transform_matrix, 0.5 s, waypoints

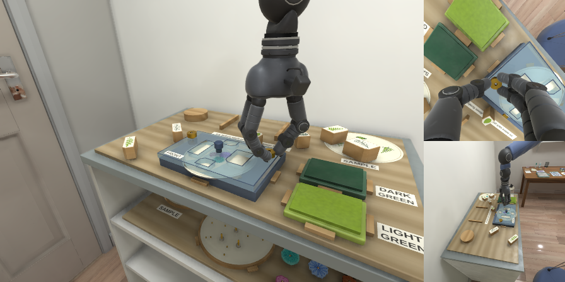R 697 -438 70, 0 1 -100, -71 70 0, 10, tips 0 -18 175, 15 14 177, -15 16 177. Camera 321 -587 276, 70 57 -43, 61 -79 -5
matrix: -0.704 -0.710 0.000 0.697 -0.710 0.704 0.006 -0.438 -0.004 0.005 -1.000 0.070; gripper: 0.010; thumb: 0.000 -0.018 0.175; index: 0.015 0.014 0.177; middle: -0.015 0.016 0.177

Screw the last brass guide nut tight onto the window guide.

matrix: -0.980 -0.201 0.000 0.697 -0.201 0.980 0.006 -0.439 -0.001 0.006 -1.000 0.071; gripper: 0.000; thumb: 0.000 0.009 0.161; index: 0.015 -0.005 0.167; middle: -0.015 -0.005 0.168
